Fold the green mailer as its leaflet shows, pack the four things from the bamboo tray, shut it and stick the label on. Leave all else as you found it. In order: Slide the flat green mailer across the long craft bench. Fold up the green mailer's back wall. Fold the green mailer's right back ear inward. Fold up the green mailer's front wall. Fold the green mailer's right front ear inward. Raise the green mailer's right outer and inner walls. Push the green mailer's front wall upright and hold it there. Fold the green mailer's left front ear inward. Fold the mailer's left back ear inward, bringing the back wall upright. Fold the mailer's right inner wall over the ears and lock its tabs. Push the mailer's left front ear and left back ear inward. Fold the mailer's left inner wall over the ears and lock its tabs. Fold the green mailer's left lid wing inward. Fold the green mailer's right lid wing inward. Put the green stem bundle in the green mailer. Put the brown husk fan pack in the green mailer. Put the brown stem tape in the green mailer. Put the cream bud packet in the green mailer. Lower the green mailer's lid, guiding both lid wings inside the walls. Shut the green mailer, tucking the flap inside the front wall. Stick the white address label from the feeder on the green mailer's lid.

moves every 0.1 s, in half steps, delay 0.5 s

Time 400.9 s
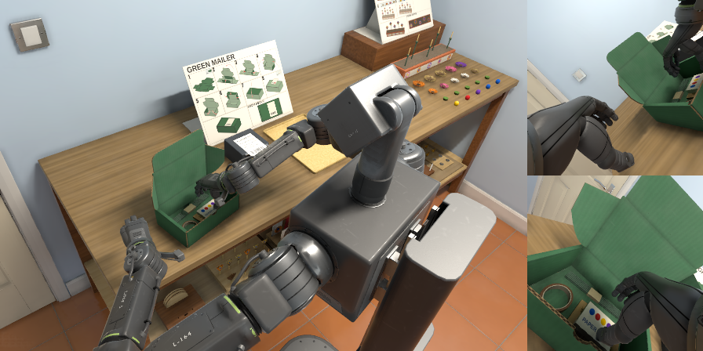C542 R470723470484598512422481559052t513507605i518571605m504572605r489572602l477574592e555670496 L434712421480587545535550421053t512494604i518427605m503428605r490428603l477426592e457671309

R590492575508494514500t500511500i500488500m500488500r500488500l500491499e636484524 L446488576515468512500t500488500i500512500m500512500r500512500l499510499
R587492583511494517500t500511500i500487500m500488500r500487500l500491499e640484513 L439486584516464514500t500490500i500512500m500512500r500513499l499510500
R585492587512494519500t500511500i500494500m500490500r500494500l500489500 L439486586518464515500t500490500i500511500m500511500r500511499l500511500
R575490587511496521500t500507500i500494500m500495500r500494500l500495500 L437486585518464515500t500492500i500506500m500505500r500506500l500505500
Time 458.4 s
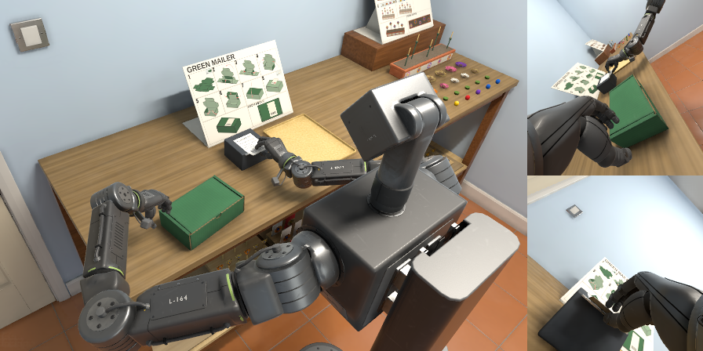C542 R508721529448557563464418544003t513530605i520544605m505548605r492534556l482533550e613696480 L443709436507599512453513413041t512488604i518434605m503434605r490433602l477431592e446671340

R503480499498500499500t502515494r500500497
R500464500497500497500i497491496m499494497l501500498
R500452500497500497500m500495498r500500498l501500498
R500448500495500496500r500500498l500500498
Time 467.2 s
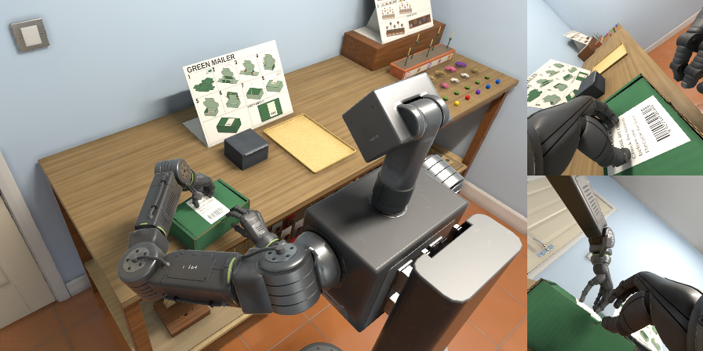C542 R490719445438547563472412538021t513523605i520556606m505556605r492534555l482532550e595725436 L467722467500600501447501415041t511487605i518433605m504433605r490433602l477431592e452681375

R511494504499496496500t500495500i500505500m500505500 L497506497t502501500
R533484510496488488500t500492500i500508500m500508500 L495490496t502502500
R553472517494480483500 L489484502
R565464520494478481500 L483486513t500501500
R565464537494478481500m500502500e575472568 L483496517t499499500m500502499
R559466564495482485500t500494500i500506500m500507500e572460584 L490514511
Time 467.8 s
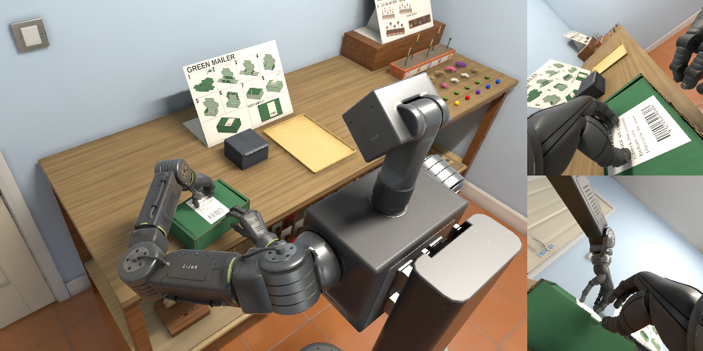C542 R490719446438547563472412538021t513523605i520556606m505556605r492534555l482532550e595725436 L467722467500600501447501415041t512487604i518433605m504434605r490433602l477431592e452681375

R553470594492484486500t500488500i500512500m500512500e571444596 L495520502m501503498
R549470610491486488500t500484500i500516500m500516500e572432599 L498516499
R550470614491486488500t500482499i500517499m500517500e574420595 L504504495
R550470614493488489500t500485498i500514498m500515500e574410589 L508490490m500501501
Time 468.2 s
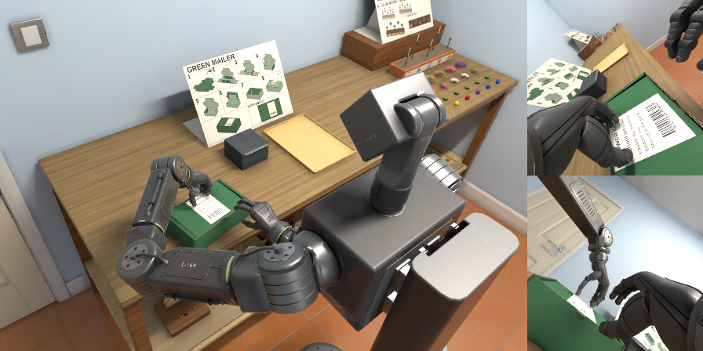C542 R500715449437556553458417537036t513515605i520564606m505564605r492534555l482532550e608723445 L465721469500600500447500415044t513489604i518433605m503431607r490433602l477431592e452680376

R548470613493488489500e573400580 L527484474
R548470613491488488500m500504500 L550484452
R541474592493490489500i500501500 L571492434e484498445
R529484555 L581498425e485500441
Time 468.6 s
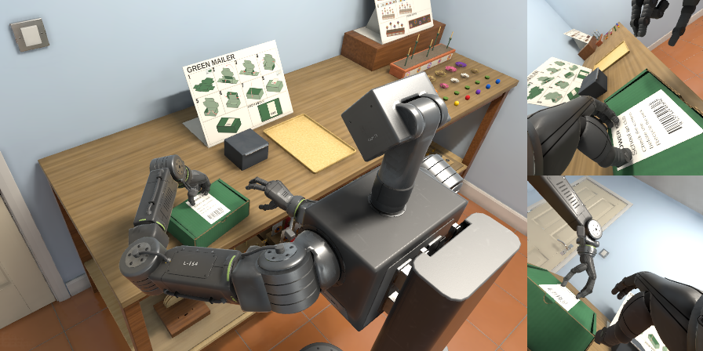C542 R508711464437563545449422536064t513502605i520578606m505578605r492534555l482532550e617716457 L464722469500600501447501415042t513488604i518433605m503433605r490433602l477431592e452680377

L568508437
L542522460
L518526481
hold
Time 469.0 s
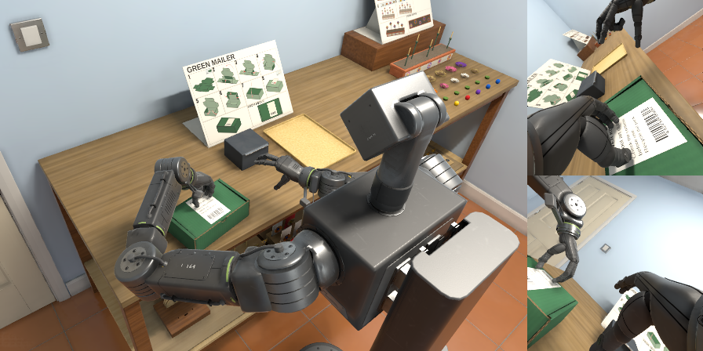C542 R516706485438570536440428536081t513490603i520589604m506590605r492534555l482532550e632695473 L471720463499600500447500415041t512488604i518433605m503434606r490433602l477431592e450680371

L498492495
L488460491
L468440478503498499500t501506500i500494500m501493500r500495500l500495500
L444440456508490496500t500512500i500489500m500488500r500489500l501492499
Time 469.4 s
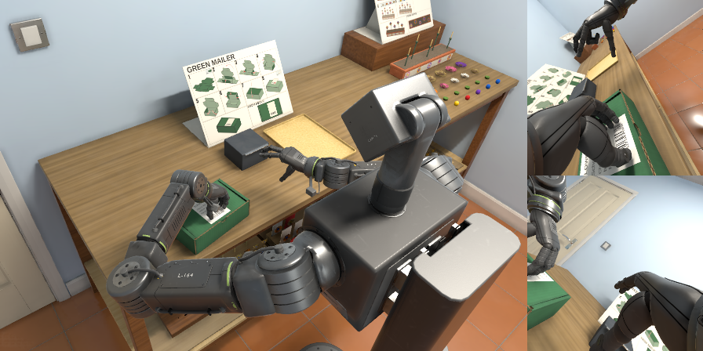C542 R518705488439571536439429535081t513490603i520589604m506590605r492534555l482532550e634692475 L479722455499600500447500415041t512488604i518433605m503434606r490433602l477431592e449680365

L425454436513482494500t500516500i500485500m500484500r500485500l501489497
L416464427515478493500t500517499i500484499m500483500r500486500l500487494
L413468423515478493500t500512499i500488499r500488500
L412468425515476493500
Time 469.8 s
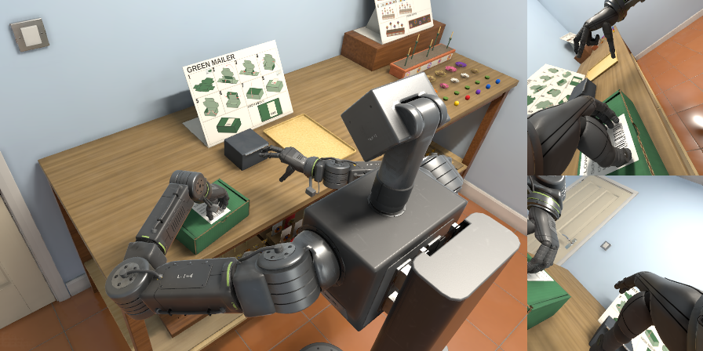C542 R518705488439571536439429536081t513490603i520589604m506590605r492534555l482532550e634693475 L478720455500600500447500415042t512488604i518433605m503434605r490433602l477431592e449680364

L414468428515476493500l499496498
L414468428515476493500l499496498
L414468426515478493500
L414468426515478495500
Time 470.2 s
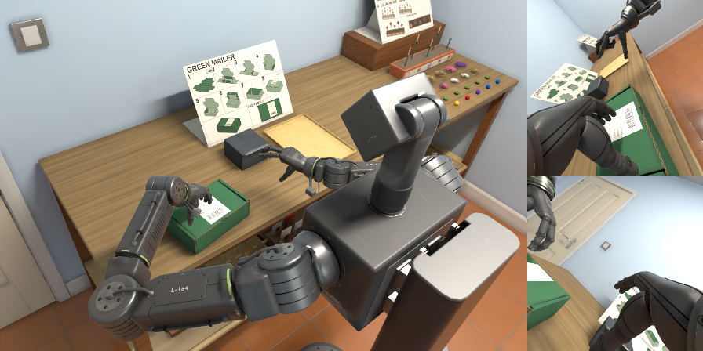C542 R518705488439571536439429535081t513490603i520589604m506590605r492534555l482532550e634693475 L464711443503600509458510410081t512508604i518412604m504412606r490414603l477416588e447674345

L429474438512480496500
L459484461
hold
L497498497
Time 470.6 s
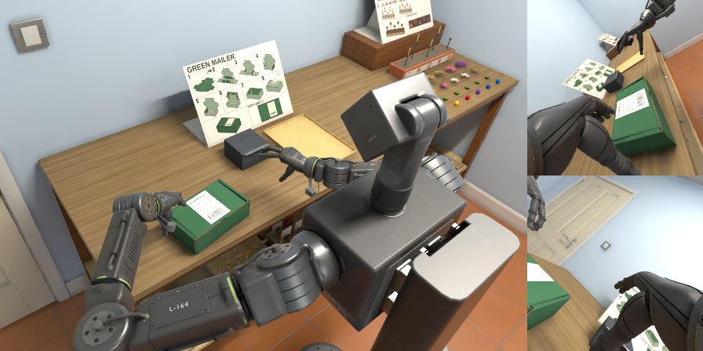C542 R518705488439571536439429535081t513490603i520589604m506590605r492534555l482532550e634693475 L451706433505598518470519407081t512510603i518411604m504411605r490410602l477413586e448669332

L500498500500500500500
hold
L503498499
hold
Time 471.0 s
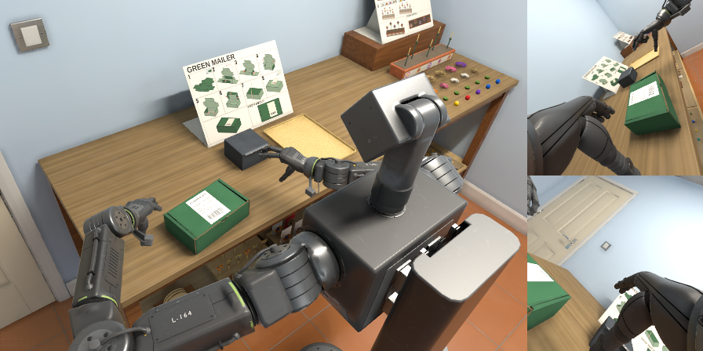C542 R518705488439571536439429535081t513490603i520589604m506590605r492534555l482532550e634693475 L440702423506597525480526406081t512510603i518411604m504411605r490410602l476412586e451661320

hold
R503498499
hold
R503498497
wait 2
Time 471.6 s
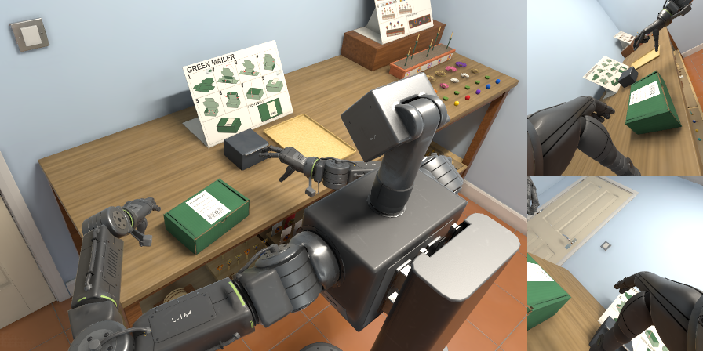C542 R518705488439571536439429535081t513490603i520589604m506590605r492534555l482532550e634693475 L439702424506597525480526406081t512510603i518411604m504411605r490410602l476412586e451661320

hold
hold
hold
hold
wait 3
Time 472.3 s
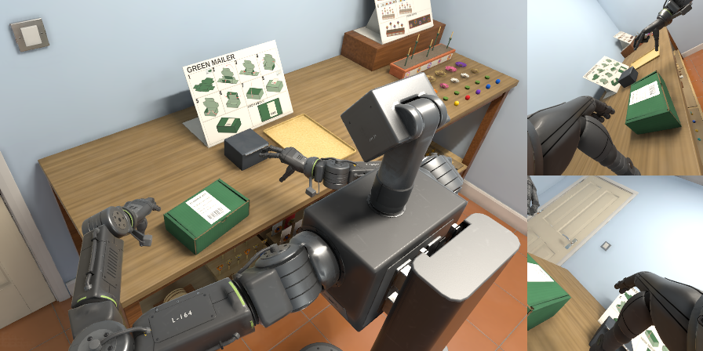C542 R518705487439571536439429535081t513490603i520589604m506590605r492534555l482532550e634693475 L439702424506597525480526406081t512510603i518411604m504411605r490410602l476412586e451661320

hold
hold
hold
hold
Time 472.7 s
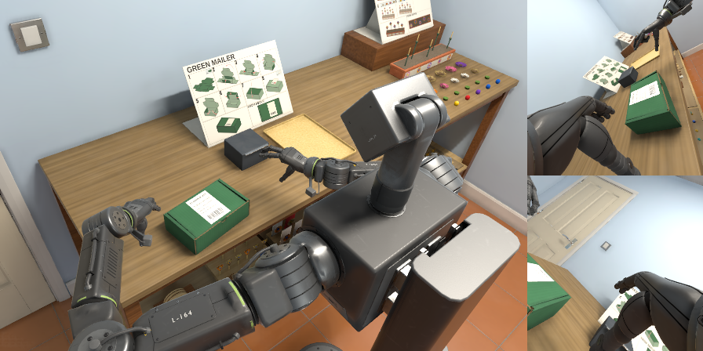C542 R518705487439571536439429535081t513490603i520589604m506590605r492534555l482532550e634693475 L439702424506597525480526406081t512510603i518411604m504411605r490410602l476412586e451661320

done
